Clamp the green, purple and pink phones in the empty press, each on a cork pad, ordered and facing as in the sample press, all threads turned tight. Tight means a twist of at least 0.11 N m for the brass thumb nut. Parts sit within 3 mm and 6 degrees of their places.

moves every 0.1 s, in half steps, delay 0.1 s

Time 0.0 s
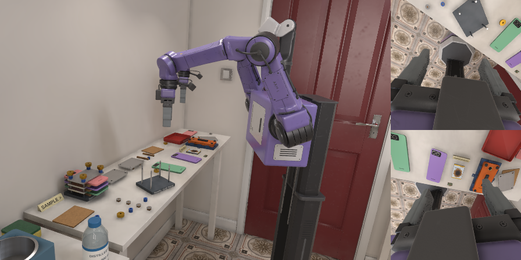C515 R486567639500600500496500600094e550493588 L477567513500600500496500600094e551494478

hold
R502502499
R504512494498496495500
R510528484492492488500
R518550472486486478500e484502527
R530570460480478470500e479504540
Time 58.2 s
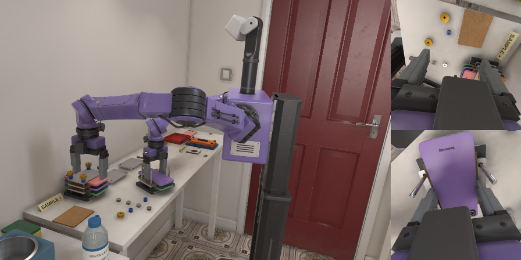C515 R465630527500600500431500428074e487566608 L420602464500600500405500532094e497534433

hold
R502500499500500500510
hold
hold
R501500502
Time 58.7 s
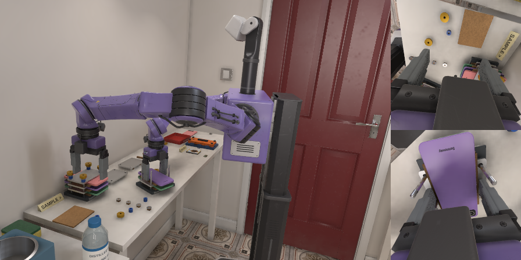C515 R465630527500600500431500428084e487566608 L420602464500600500405500532094e497534433

R501488502
R501464502
R498434501e497462502
R498408501e497450502
R492408513500504500508e500450510
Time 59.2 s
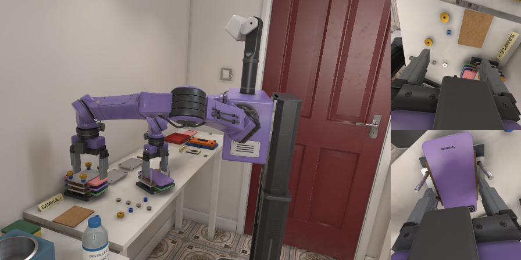C515 R465625527500600500431500428084e487562608 L420602464500600500405500532094e497534433

R481428532500510500500e501460526
R463460559500528500500e503474544
R443486590500548500500e507482563
R429502612500568500500e513488579
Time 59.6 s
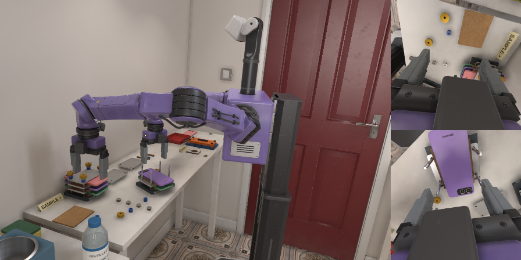C515 R462612531500600500427499432092e487555612 L420602463500600500405500532094e497534433

R420508627500578500500e515488579
R418510631500582500500e520490579
R417512634500584500500e520492569
R416514632500586500500e520498561
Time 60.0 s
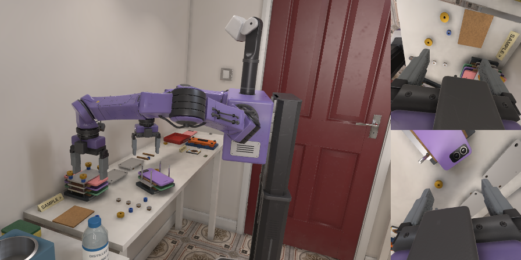C515 R451613548500600500407499462092e489553626 L420602464500600500405500532094e497534433

R418516631502586499500e521498551
R426528618500580500500e513508537
R440550597500570500500
R457564568500552500500
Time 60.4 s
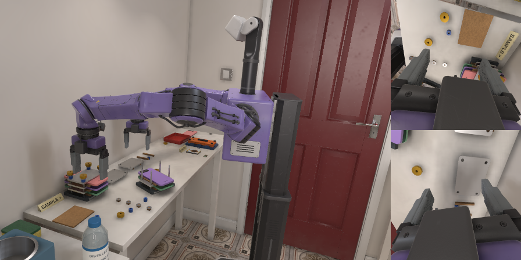C515 R436616573500600500402500517092e492553635 L420602464500600500405500532094e497534433

R475570539500530500500
R488556518
R496532505501504502500
hold
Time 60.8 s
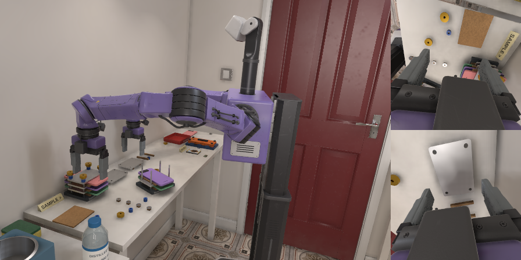C515 R430627582500600499408501540092e493558636 L420602464500600500405500532094e497534433

hold
hold
hold
R498512489
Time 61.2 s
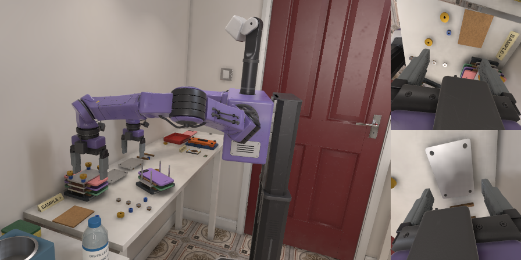C515 R430628582500600500408500540092e493558636 L420602464500600500405500532094e497534433

R495524479
R493540476e489530473
R495546482
R498542489
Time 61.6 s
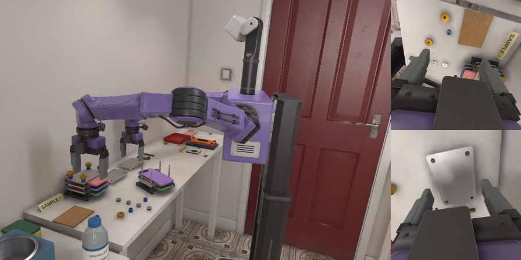C515 R429632579500600500408500540092e492560633 L420602464500600500405500532094e497534433

R501532497
R500520500
hold
hold
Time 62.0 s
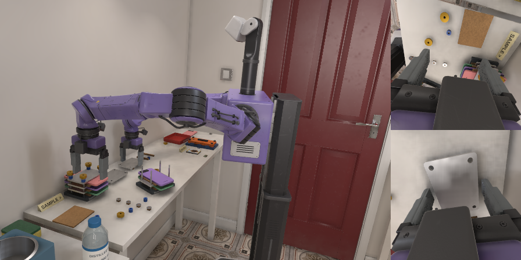C515 R429638578500600500408500540092e491564632 L420602464500600500405500532094e497534433

R500500500
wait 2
R500498500500500500478
hold
R500500500
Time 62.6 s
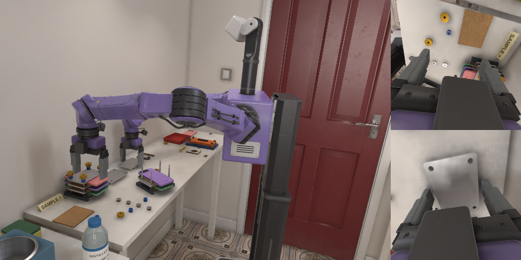C515 R429638578500600500408500540081e491564632 L420602464500600500405500532094e497534433

hold
R500486500
R502464499
R508432490500502500500
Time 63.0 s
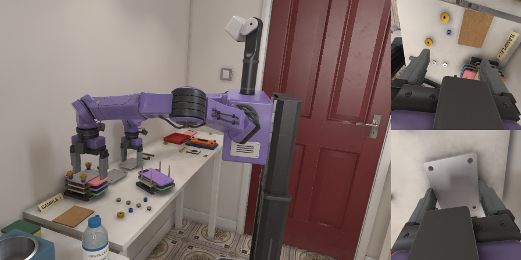C515 R429637578500600500408500540079e491564632 L420602464500600500405500532094e497534433

R520402472500510500500e501450504
R538394445500516500500
R558408414500524500500
R577432389499528498500
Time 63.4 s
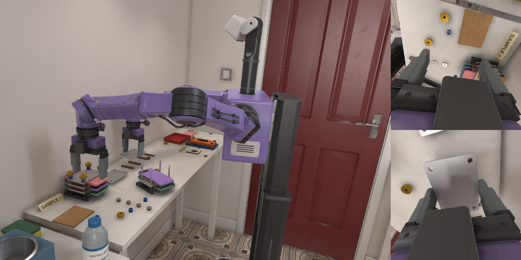C515 R433622573499600500411499546079e491556632 L420602464500600500405500532094e497534433

R588450374501530497500e489450449
R593460366499528498500e488456436
R594464365500528500500e488462426
R590468373500526500500
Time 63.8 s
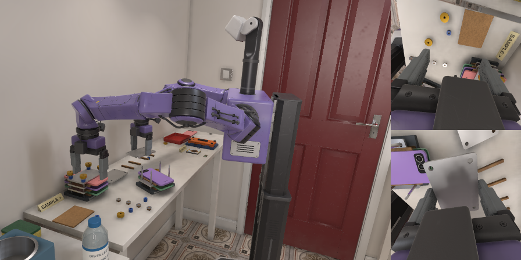C515 R445614555500600500419500558079e490547625 L420602464500600500405500532094e497534433

R581472384500520500500
R565486407499514498500
R545506438
R525518466e496512476
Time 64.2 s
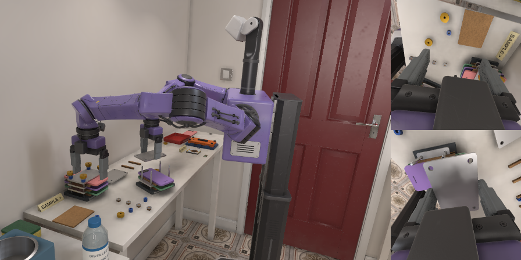C515 R460610533500600500427500569079e489541612 L420602463500600500405500532094e497534433

Re497512492
hold
hold
hold
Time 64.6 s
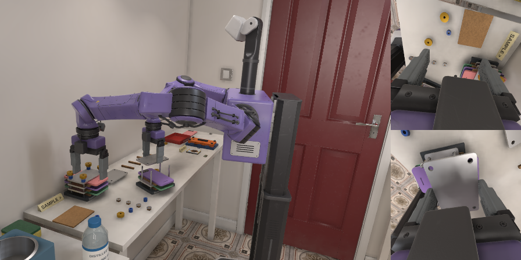C515 R462612530500600500428500569079e488542609 L420602464500600500405500532094e497534433

hold
R507490495
R512480489
R517478486
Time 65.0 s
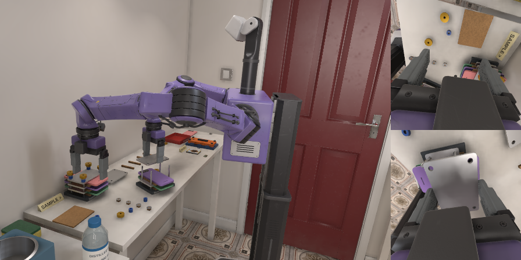C515 R462611530500600500428500569079e488542609 L420602464500600500405500532094e497534433

R515480487
R512484489
R510486490
R510490490
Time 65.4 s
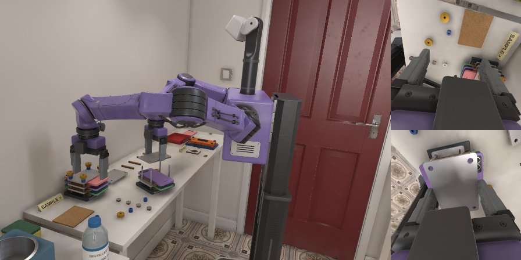C515 R464609528500600500428500569079e489539607 L420602464500600500405500532094e497534433

R509496492
R507504493
R503512498
R502522499e496518501
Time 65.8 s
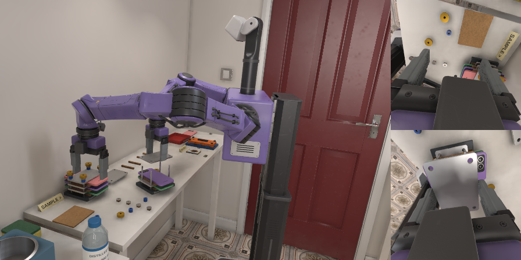C515 R466608526500600500428500569079e489538606 L420602464500600500405500532094e497534433

R501530502
R501544502
R500556500
R500554500
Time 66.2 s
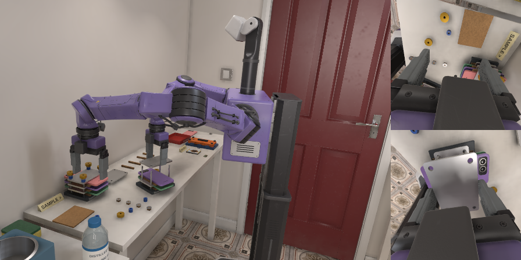C515 R466614526500600500428500569079e488541606 L420602464500600500405500532094e497534433

R500540500
R500522500
hold
hold
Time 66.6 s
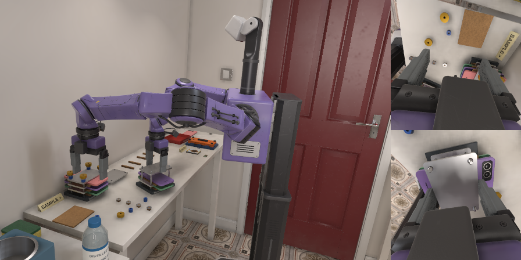C515 R466621526500600500428500569079e487545605 L420602464500600500405500532094e497534433

hold
R500518500e497516499 L485514503
R501536502e496524498 L468532507
R501544502e496528498 L448562509
R498536501e497524499 L437588511
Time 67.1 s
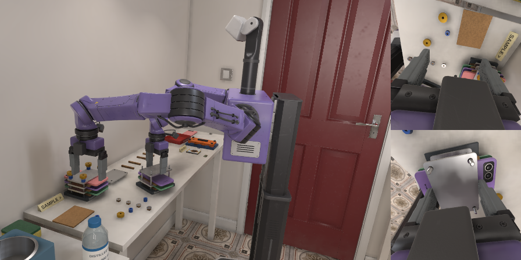C515 R466623526500600500428500569079e487547605 L418604464500600500405500532094e495534435

R498522501 L441610509
R500512500501500502510 L454618507
R502504499501500502506 L472602505
R503496501 L487578502
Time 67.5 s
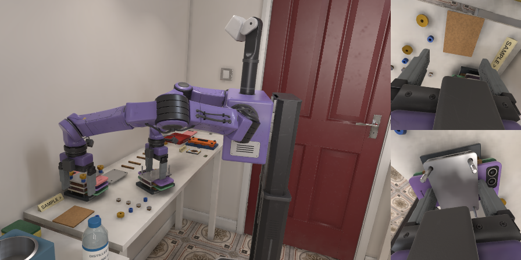C515 R466628526500600500428500569084e487550604 L408620466501600500405501532094e485541443

R503474501 L494546502
R501448502500500500504
R501422504e506458513
R502410513e509454523
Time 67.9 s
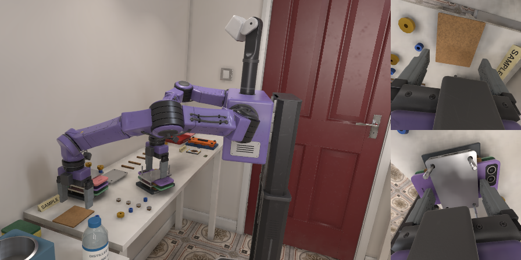C515 R466625526499600500428499569085e487548605 L406631466501600500405501532094e482546446

R507426539
R511456573
R517484614500496500500e518482611
R523500644499494498500e530494639
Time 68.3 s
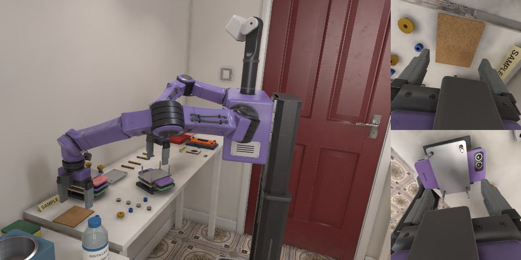C515 R467613530499600500428499569089e489540611 L407631466500600500405500532094e482546446

R526506662499492498500e544504654
R529510669502492499500e560510655
R529510669502490499500e575516652
R530510671502490499500e591518644
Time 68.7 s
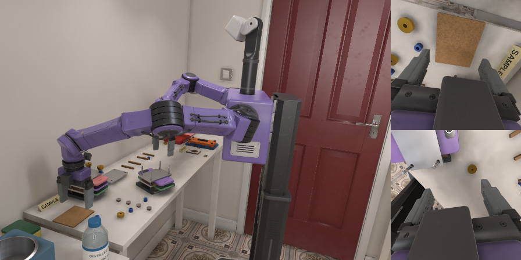C515 R470612557499600499425500566089e495540636 L406631466500600500405500532094e482546446

R529512669502488499500e605526636
R530512671502488499500e620532626
R530512671502490499500e633536613
R530510671502490499500e645540599
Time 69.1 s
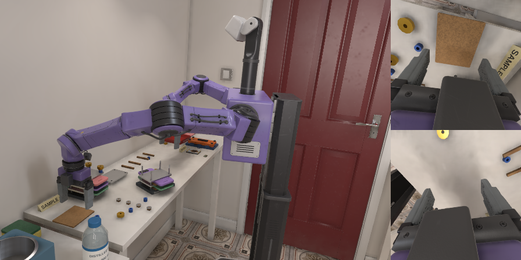C515 R475614585499600499421500561089e512544660 L406631466500600500405500532094e482546446

R530512671503490498500e646544579
R529512669503488498500
R527512671502488499500
R528512672502490499500
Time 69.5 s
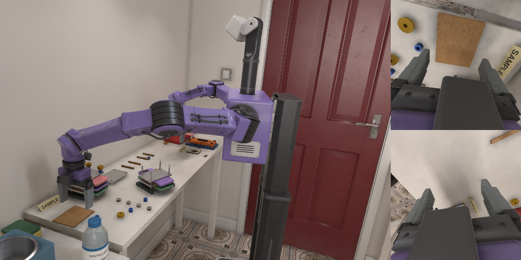C515 R479615614499600499417500556089e537551675 L407631466500600500405500532094e482546446

R528512672502490499500
R530510671502490499500
R528510672502490499500
R529512674503488498500
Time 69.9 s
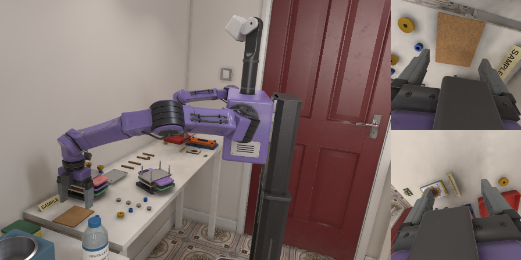C515 R484617642499600499414500551089e560558679 L407631466500600500405500532094e482546446

R529512674503488498500
R529512674502490499500
R528512672502490499500
R530512671502490499500
